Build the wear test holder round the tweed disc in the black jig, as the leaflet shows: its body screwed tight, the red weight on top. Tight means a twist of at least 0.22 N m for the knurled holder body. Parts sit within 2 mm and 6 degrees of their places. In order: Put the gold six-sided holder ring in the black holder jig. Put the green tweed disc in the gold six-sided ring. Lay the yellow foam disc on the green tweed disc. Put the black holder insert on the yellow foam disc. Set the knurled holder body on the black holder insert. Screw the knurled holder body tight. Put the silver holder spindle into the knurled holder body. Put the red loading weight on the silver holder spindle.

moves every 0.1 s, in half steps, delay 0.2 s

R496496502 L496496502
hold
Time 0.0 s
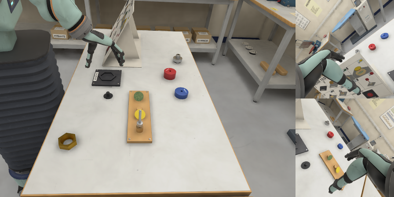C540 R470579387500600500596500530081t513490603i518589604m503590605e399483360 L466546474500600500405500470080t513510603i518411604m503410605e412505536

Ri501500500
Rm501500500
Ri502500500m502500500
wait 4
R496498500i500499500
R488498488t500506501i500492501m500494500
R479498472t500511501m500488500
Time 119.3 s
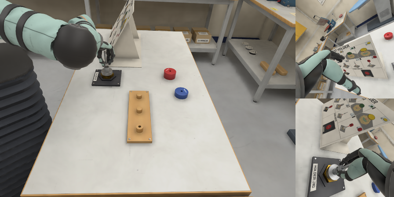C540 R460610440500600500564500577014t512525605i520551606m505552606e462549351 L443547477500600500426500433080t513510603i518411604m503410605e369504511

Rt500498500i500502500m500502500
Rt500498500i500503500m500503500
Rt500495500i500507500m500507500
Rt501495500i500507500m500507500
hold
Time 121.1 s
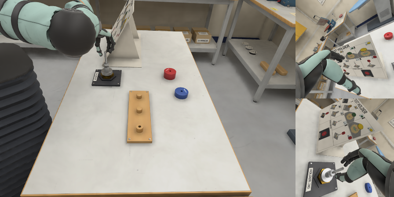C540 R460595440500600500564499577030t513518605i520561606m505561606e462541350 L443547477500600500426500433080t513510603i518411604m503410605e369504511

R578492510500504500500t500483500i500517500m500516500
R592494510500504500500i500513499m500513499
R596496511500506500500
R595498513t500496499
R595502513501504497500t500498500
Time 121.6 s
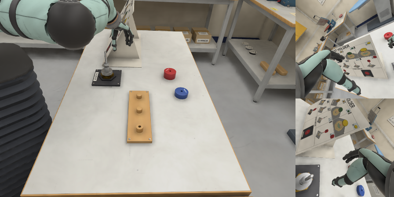C540 R483590443499600500567501575065t513501605i520578605m505578605e463537351 L443547477500600500426500433080t513510603i518411604m503410605e369504511

R596506511501506497500
R595512509
R594520510501504497500e511522545
R590530511501506497500
R585538511498506496500
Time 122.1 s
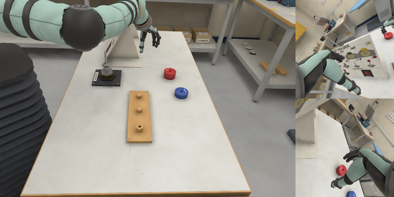C540 R510594446499600500569501572068t513499605i520579605m505579605e465542361 L443547477500600500426500433080t513510603i518411604m503410605e369504511

R574554509498504496500
R560562509501504497500
R541562504501504497500
R522554501498504496500
R509540500
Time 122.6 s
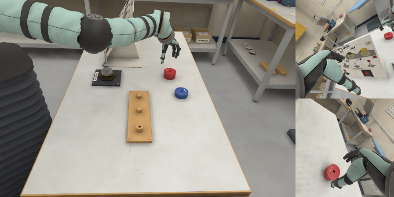C540 R529608448499600500572501569068t513499605i520579605m505579605e466552375 L443547477500600500426500433080t513510603i518411604m503410605e369504511

R500526500
hold
R497500499
hold
hold
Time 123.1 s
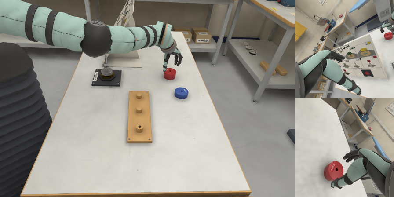C540 R531615448500600500573500568068t513499605i520579605m505579605e465556379 L443547477500600500426500433080t513510603i518411604m503410605e369504511

R494506502t500502499i500499500m500499500
R493516505t500503500i500497500m500498500
R495522504t500501500i500499500m500499500
R496524502502500499500
R496520500
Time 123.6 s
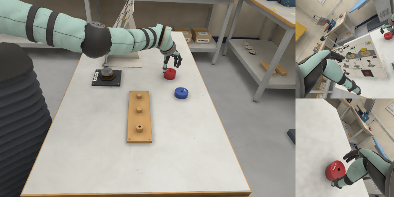C540 R531619449500600499573500569064t513501605i520577605m505578605e465558380 L443547477500600500426500433080t513510603i518411604m503410605e369504511

R496512500
hold
hold
R496496500t500502500i500496500m500497500
Rt500508500i500491500m500491500
Rt500511500i500488500m500488500
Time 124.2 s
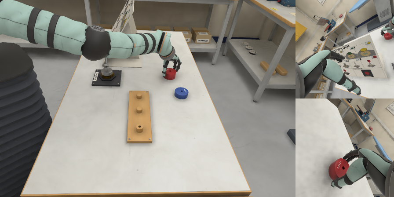C540 R531623449500600500573500569065t513501605i520577605m505578605e464560381 L443547477500600500426500433080t513510603i518411604m503410605e369504511

Rt500511500i500494500m500495500
Rt500499500i500500501m500499500
Rt500509500i499495500m500496500
Rt501521497i499488499m500490498
Rt502531494i499483498m500485497
Rt502529494
Rt502530493i498483497m500484496
hold
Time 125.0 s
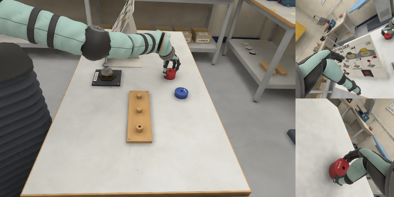C540 R531623449500600500573500569048t513508605i520569605m505569605e464560381 L443547477500600500426500433080t513510603i518411604m503410605e369504511

hold
Rt501528494i498485498m500486497
Rt501526495i499486498m500487497
Rt501523496i499487498m500488498
R497494497t501522497i499488499m500489498
Rt501520497i498489499m500490498
hold
Rt501519497
Rt501521497
Rt501523496i499487498m500488497
R495486498t501524496
R495472498
R493452499
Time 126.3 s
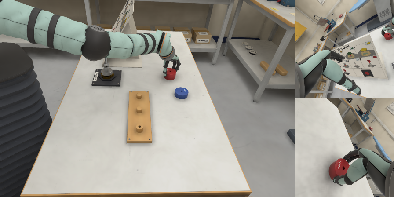C540 R531623449500600500573500569048t513508605i520569605m505569605e464560380 L443547477500600500426500433080t513510603i518411604m503410605e369504511

R485430500500498500500
R473408499
R457398497500496500500e509446459
R442402492500494500500e505446452
R428410490501494502500t501523497m500489498e500450450
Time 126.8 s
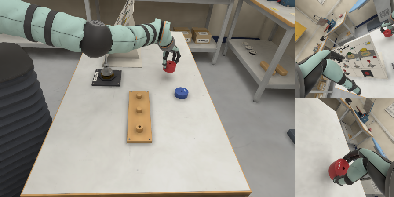C540 R527607448501600500572500569048t513508605i521568605m505569605e466550371 L443547477500600500426500433080t513510603i518411604m503410605e368504511

R417422490e494458450
R408432490499496503500e492458456
R399446489499494503500e490460456
R395458489499494503500e489466464
R392468488499494503500t502527495i498487498m500487497
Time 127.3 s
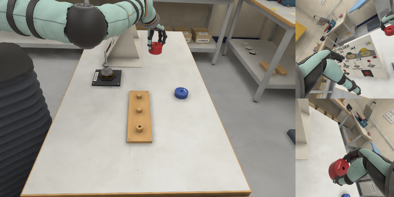C540 R506588445501600500569499572048t513508605i521568605m505569605e465537357 L443547477500600500426500433080t513510603i518411604m503410605e368504511

R391476486t502530494i498485498m500486497
R390490487499496503500m500486496
R392500488501494502500
R402508490500494500500t502528495i498486498m500487497
R417510490498496501500t502527495
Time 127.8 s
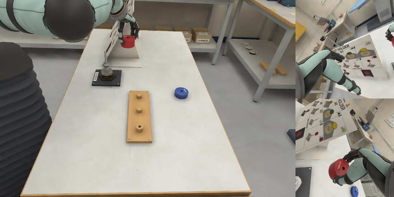C540 R478583442501600500566499575048t513508605i520568605m505568605e461532349 L443547477500600500426500433080t513510603i518411604m503410605e369504511

R438510492t502526495i499487498m500488497
R459508496t502525495i499488498m500489497
R475502498
R487496499t502524496
Rt501523497
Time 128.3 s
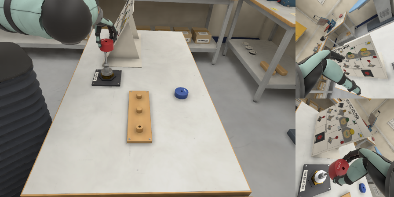C540 R461587440500600500564500577048t513508605i521568605m505568605e461533349 L443547477500600500426500433080t513510603i518411604m503410605e369504511

Rt501521497i498489499m500490498
Ri498490499m500491498
Rt501521497
Rt501522497i499489499m500490498
Rt501523496i499488498
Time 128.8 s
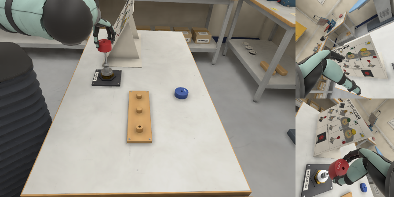C540 R460587440500600500564500577048t513508605i520568605m505569605e461533349 L443547477500600500426500433080t513510603i518411604m503410605e369504511

hold
R496496502t501524496m500489497
hold
hold
hold
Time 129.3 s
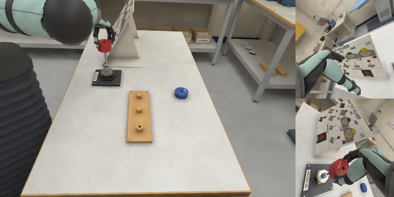C540 R460587440500600500564500577048t513508605i520568605m505569605e462534349 L443547477500600500426500433080t513510603i518411604m503410605e369504511

R496496500
R496500502499500498500
R497502503498500496500
R497500503
R498498501
R497496499t500523497
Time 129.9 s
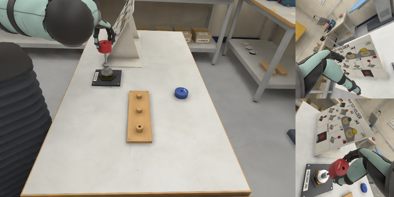C540 R460589440501600500564500577048t513508605i520568605m505568605e462535350 L443547477500600500426500433080t513510603i518411604m503410605e369504511

R496496500
R496496500
hold
R496496500t501525496
R496498502t502529494i498486498m500487497
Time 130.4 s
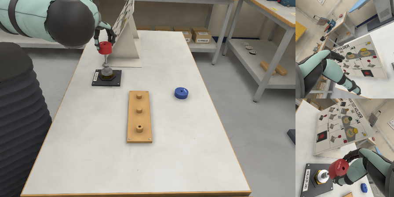C540 R460590440501600499564500577048t513507605i520568605m505568605e462536350 L443547477500600500426500433080t513510603i518411604m503410605e369504511

R496498502t502530494
R497498499m500486497
Rt502528495m500487497
R496494500t502526495i499487498
Rt502525495m500488497
